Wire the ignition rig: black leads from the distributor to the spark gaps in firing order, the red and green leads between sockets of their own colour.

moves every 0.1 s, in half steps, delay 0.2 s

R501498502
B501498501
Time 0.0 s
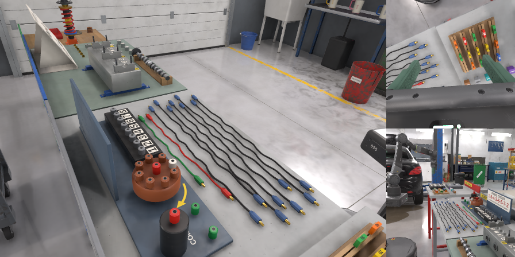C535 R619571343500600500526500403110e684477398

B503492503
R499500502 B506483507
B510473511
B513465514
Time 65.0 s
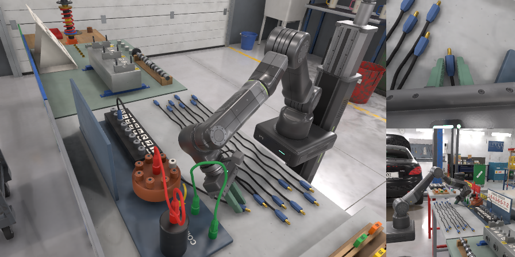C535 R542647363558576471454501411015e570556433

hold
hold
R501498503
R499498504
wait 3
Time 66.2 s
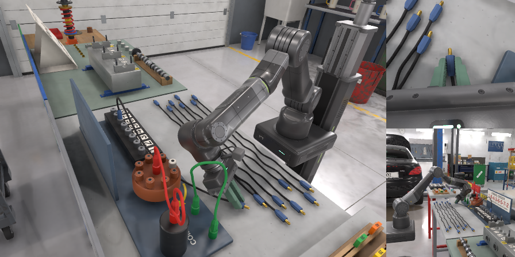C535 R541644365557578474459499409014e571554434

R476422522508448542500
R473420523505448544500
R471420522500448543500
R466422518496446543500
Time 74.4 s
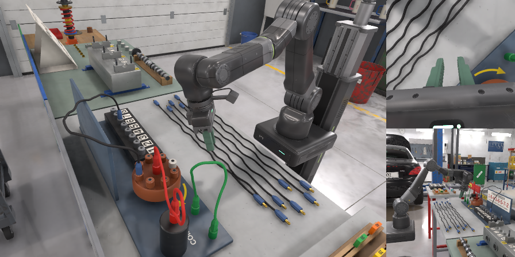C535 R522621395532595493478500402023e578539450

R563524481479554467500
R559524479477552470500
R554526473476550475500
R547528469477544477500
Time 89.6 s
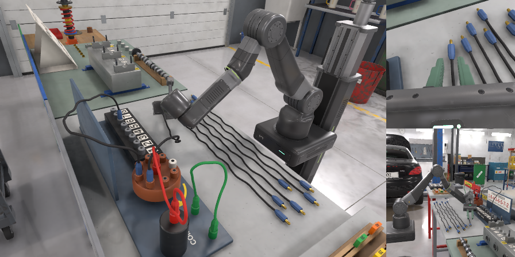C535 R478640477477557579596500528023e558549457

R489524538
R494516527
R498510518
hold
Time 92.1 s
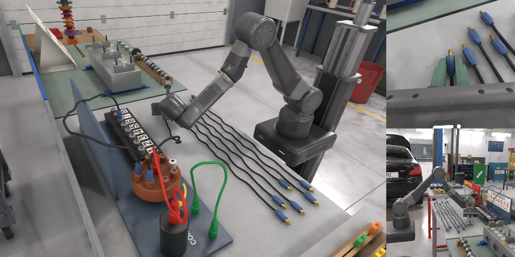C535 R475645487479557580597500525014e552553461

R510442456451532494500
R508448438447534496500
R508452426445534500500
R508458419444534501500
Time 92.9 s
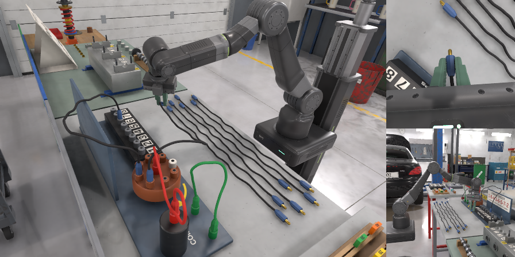C535 R477625462504597525598502480014e561542468

R485468411447536522500
R479472412449536526500
R470478415451534527500
R458486419453534531500
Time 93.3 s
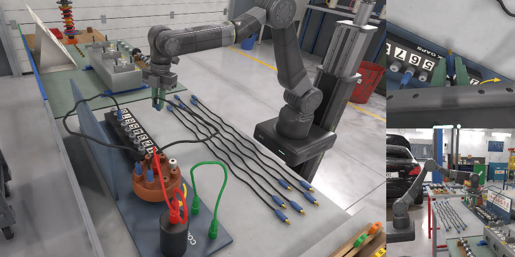C535 R475618443491599487589502455014e567537471

R446498426456534533500
R444508436462532532500
R450520452472524525500
R462528467483516518500
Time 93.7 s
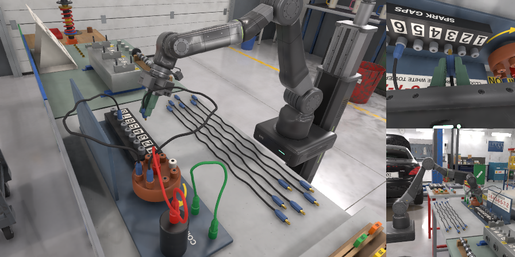C535 R465616426464585462575502434014e571534471

R478530483492508509500
R493522493
R498512499
hold
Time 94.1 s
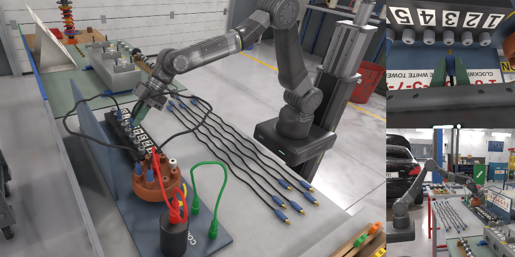C535 R458621420452576457568501426014e568537468

R502500501
hold
hold
hold
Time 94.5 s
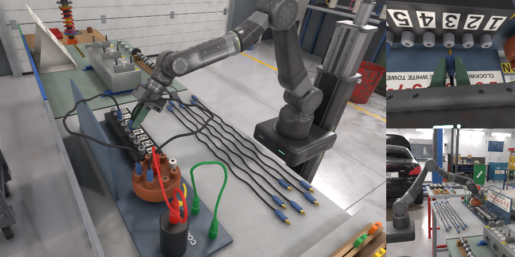C535 R457622419452576457568501427014e567538468

hold
R502504501499500502500
R501508503
R501510503
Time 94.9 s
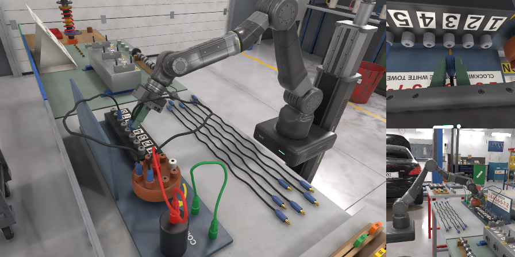C535 R457622419452576457568501427014e567538468

R502510501
R502512501
R502516501
R502520501
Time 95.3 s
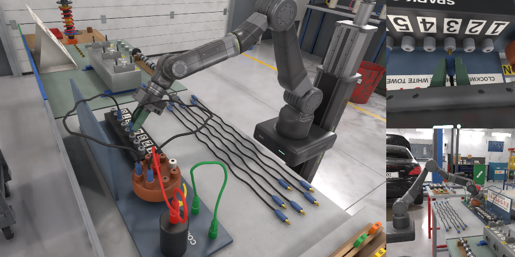C535 R457625420451576456568501427014e567538468

R502526501
R502536501503502495500
R502538501
R502546501504500493500
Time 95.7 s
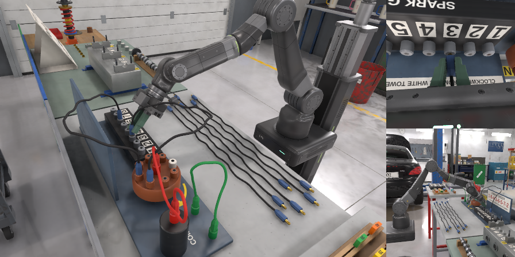C535 R457627420450575456568501427014e566539467

R502550501
R500550500507500490500
R502542501
R502530501504500493500
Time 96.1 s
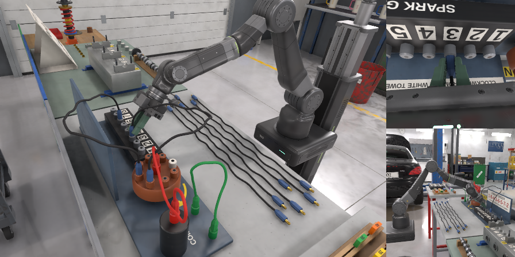C535 R457629420450574455568501426014e565540467

R502518501503500495500
R503506502
R503496502502500497500
R503494502
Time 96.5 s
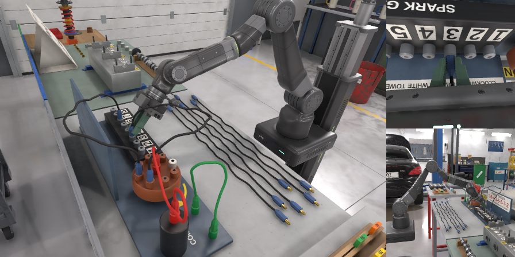C535 R457629420451575456568501426014e565540467

R503494502500500500500
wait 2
R503494502500500500510
R503494502500500500509
hold
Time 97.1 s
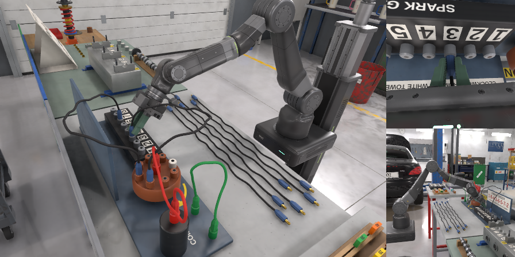C535 R457629420451576456568501426014e565540467

hold
R507494504
R512484510
R524468521504496498500
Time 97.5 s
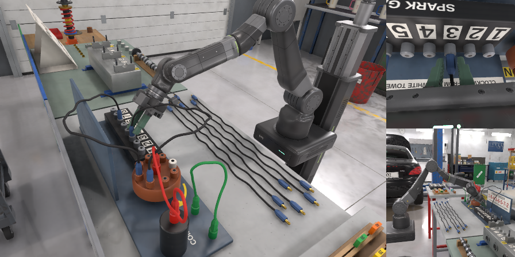C535 R457628420451576456568501426023e566539467

R540456534510488492500
R550458545520478484500
R553470550528468475500
R552486551536462471500
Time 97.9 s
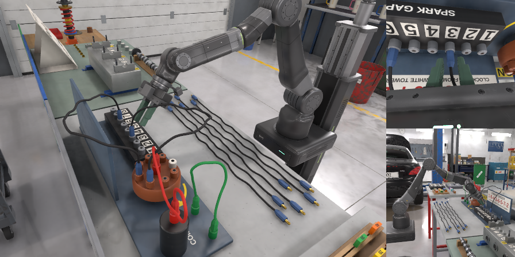C535 R464621425457580457572502431023e570535470

R552500556542458473500
R551510557545456475500
R550512559548456479500
R546516561550456483500
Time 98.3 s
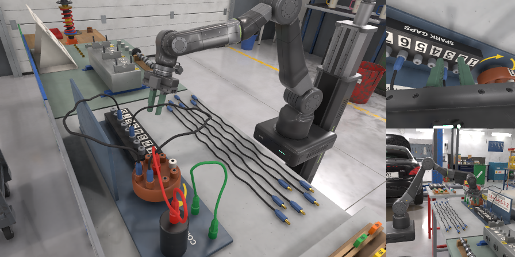C535 R474619437484595473589502454023e571534473

R543518562550456485500
R539520561553458489500
R537518560552458494500
R534518561553456499500
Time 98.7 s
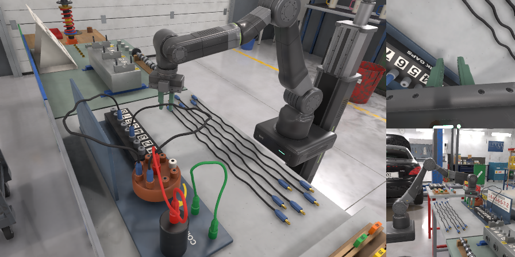C535 R483622450499600506599502485023e569536470

R532518560553456504500
R528518559551456507500
R522516560550456511500
R516518559548460515500
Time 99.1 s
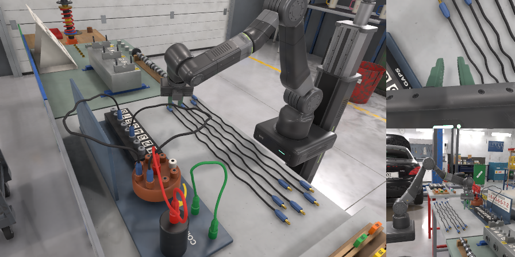C535 R490626463491590542598501518023e573535467

R507524558544462517500
R499526549533468515500
R495522537519478510500
R495514523510490507500
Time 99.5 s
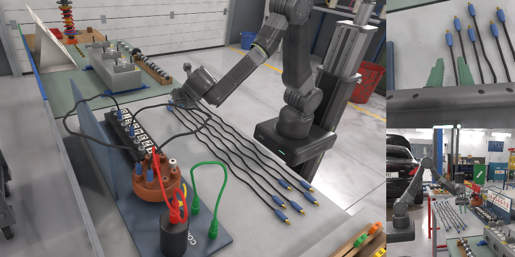C535 R493631475467570563589501546023e577533466

R496504509505496503500
R501500503
hold
hold
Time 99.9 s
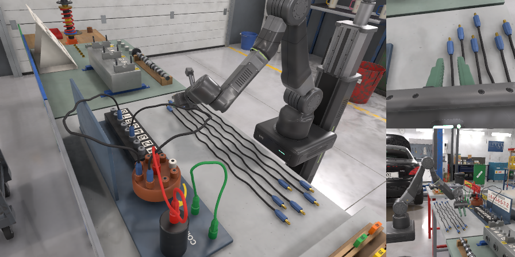C535 R491634479459564565585500553023e575533467

R493508510
R486520524
R476536539500498500500
R471544551
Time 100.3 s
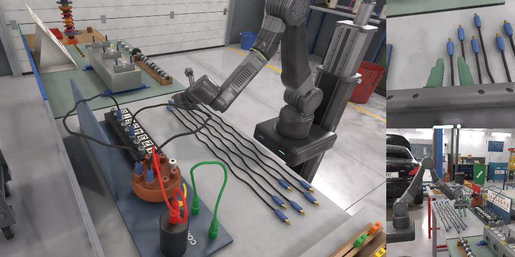C535 R490635481459564565585500553023e575534467

R471544551
R477536542
R487524527500498500500
R492512516
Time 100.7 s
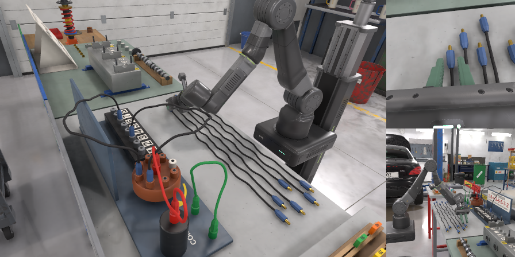C535 R484644490459564565585500553023e566538470

R497504508500500500500
hold
R503498499
R503498499500500500477
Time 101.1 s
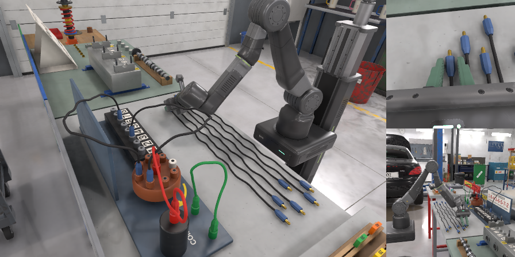C535 R482647494459564565584500554023e563540472

hold
hold
hold
hold
hold
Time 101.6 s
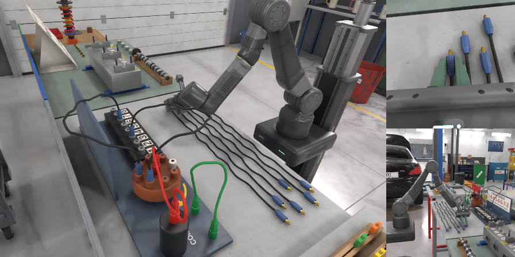C535 R483647494459564565584500554014e563540472

R503484499497504498500
R504466498489512495500
R503448492476524489500
R500442481467532485500
R495442463458538484500
R491446448452542485500
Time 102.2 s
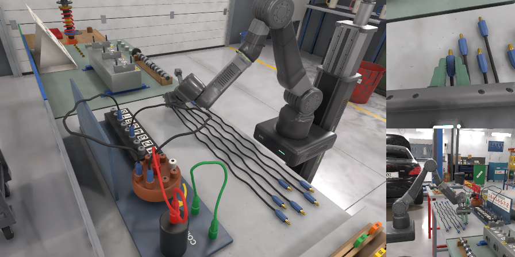C535 R483641493467571562589501546014e566537473

R484452437448544487500
R479458431448544492500
R475462429449544497500
R472464426448544502500
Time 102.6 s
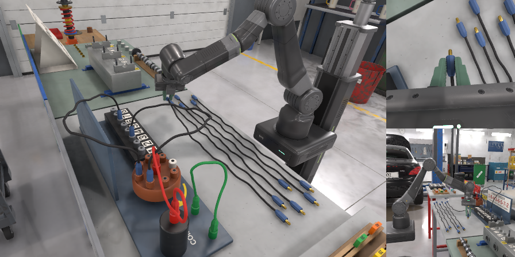C535 R480629483492591540599502517014e567536474

R469464424448544506500
R463466425448544509500
R458470426450544515500
R453474426450544517500
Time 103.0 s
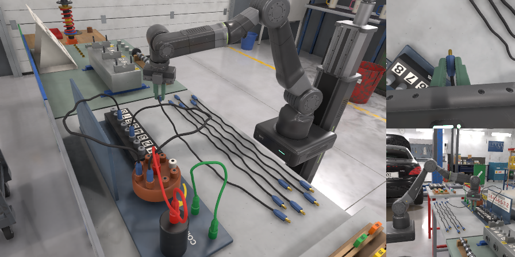C535 R474622467498600505599502484014e564538476

R448478427451546523500
R443486431454546527500
R438496438459544530500
R438506445464540529500
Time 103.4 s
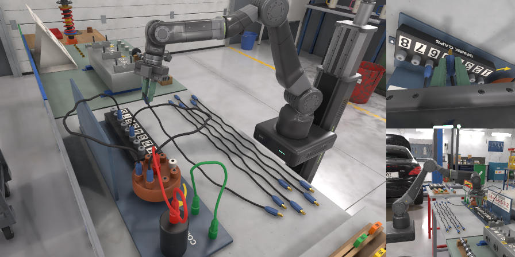C535 R464616451482594472588502453014e564538478

R449520454472530525500
R462530467483520518500
R477530480492512509500
R491524492
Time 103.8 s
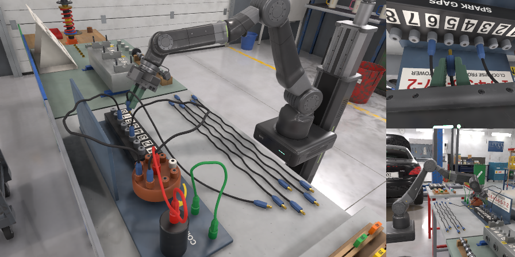C535 R451617438456579457571502430014e564538476

R498512499499502502500
hold
hold
hold
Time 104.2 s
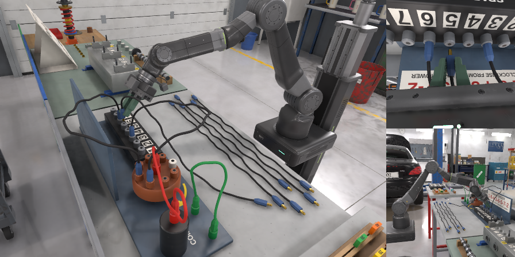C535 R447622436450575457567502426014e561540474

hold
R503506502
R503512502
R502512501
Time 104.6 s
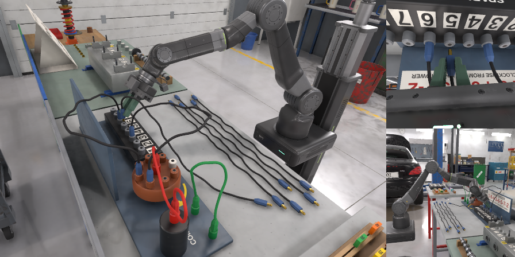C535 R447622436450575457567502426014e561540474

R502510501
R503514499
R503518499
R503520499501500498500
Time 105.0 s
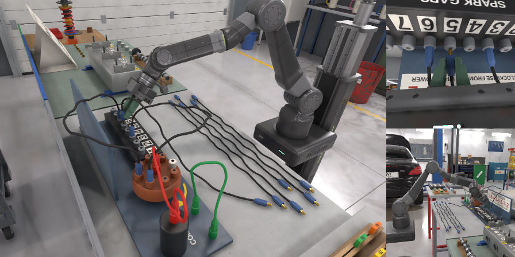C535 R447625436450575457567502426014e561541474

R502526501
R502532501502500497500
R502538501503500495500
R503544499
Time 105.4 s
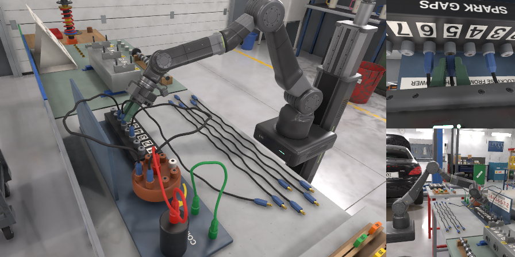C535 R447627436450575457567502426014e560542474

R501546498506500492500
hold
hold
R502532501504500493500
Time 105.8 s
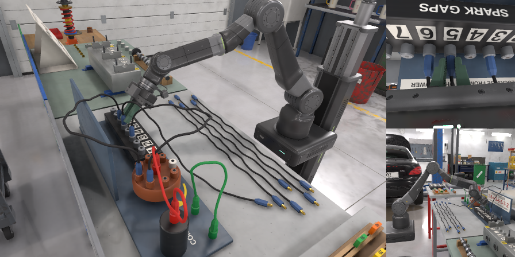C535 R447628436449574456567502426014e559542474

R502520501503500495500
R502508501502500497500
R503498499
R503496499501500498500
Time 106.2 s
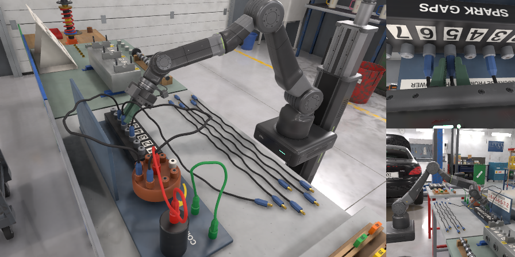C535 R447628436449575456567502426014e559542474

hold
R503494502
hold
R503494502500500500510
R503494502500500500509
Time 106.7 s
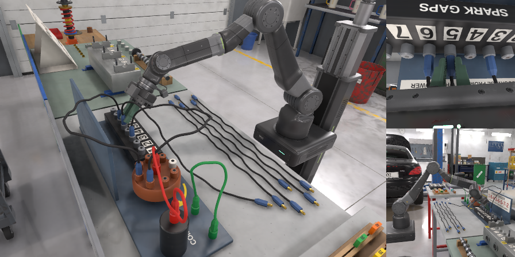C535 R447628436450575457567502426014e559542474

hold
hold
hold
R501500498
R503498499
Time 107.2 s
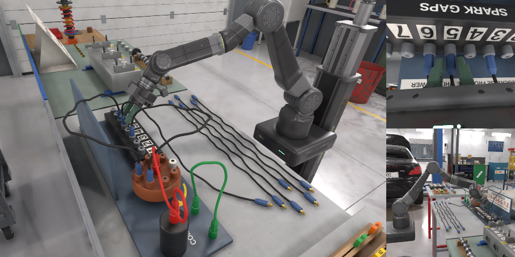C535 R447628436450575457567502426023e560542474

R508488506
R520476513
R542460520506506494500
R565450521512514486500
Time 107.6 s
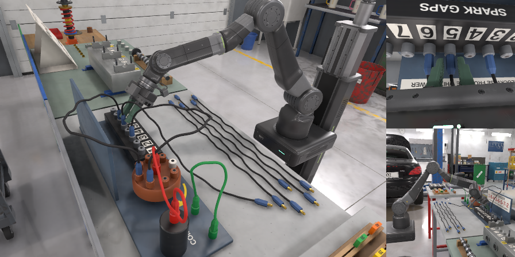C535 R448627436450575457567502426023e560541474

R590456509517522475500
R605474493522530467500
R616494473526538460500
R619508459525540454500
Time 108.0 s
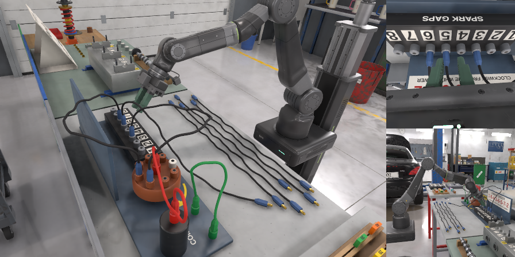C535 R461618440455583467560501420023e571533475

R619516447522540452500
R616518440519540450500
R613520431515540448500
R608522423511540447500
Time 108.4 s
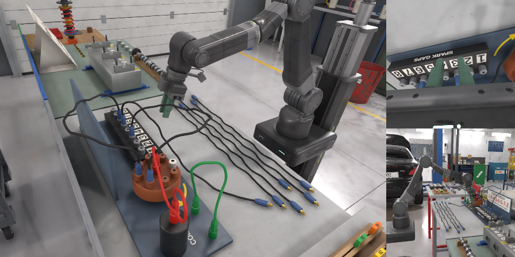C535 R485619432478597492536501407023e579531468

R604520415506540447500
R600518410502540446500
R596518403498540446500
R592516398493540445500
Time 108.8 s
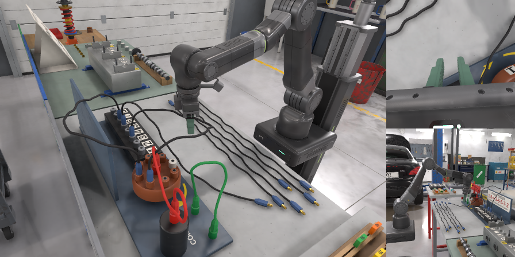C535 R507623416514599502507501400023e577536457

R587516394489538445500
R584518395486538448500
R581522403485536454500
R575524415483532460500
